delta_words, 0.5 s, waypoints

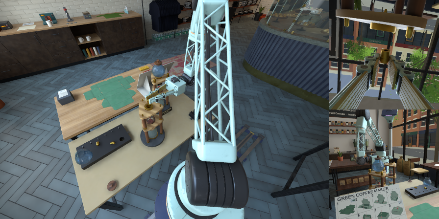R -82 495 526, -76 -2 -65, 65 2 -76, 22. Base. Camera 1661, 0 75 66, 100 0 0

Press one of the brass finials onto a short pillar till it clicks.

R right 68 down 28 away 22 tipnear 5 cw 1 tipleft 3 close 22 B500500500
